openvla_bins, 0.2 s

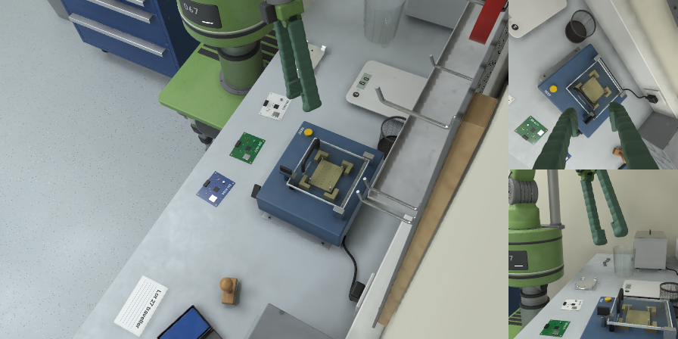R 107 -164 1114, 23 78 58, 40 47 -79, 56. Camera 1175, -10 -51 -86

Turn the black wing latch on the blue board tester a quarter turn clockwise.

115 148 133 146 172 151 74
